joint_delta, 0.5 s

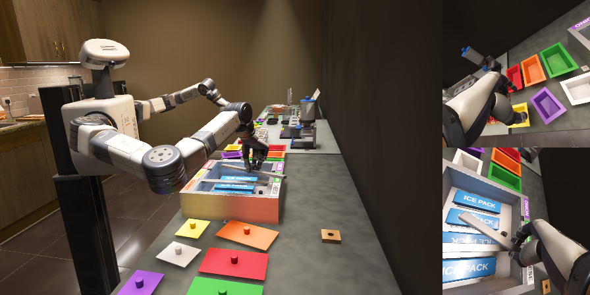R joints 76 38 -65 96 76 -80 5, 582 -131 925, -9 -15 -98, 66 73 -17, 15, tips 15 32 124, 23 61 125, 5 61 125, -10 43 56, -22 42 51. L joints 82 77 -66 116 73 -76 38, 520 360 992, 0 0 -100, -100 0 0, 38, tips 15 -11 125, 15 -83 126, 6 -43 74, -10 -40 66, -22 -39 60. Torso joints 603. Base. Camera 498 -1086 1282, -2 96 -27, 100 0 -6

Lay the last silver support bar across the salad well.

R523366471447550471368485t501522492i499489496m500490496r500500500l500500500 L500500500501500500500499t500500500i500500500m500500500r500500500l501500499 B500500500
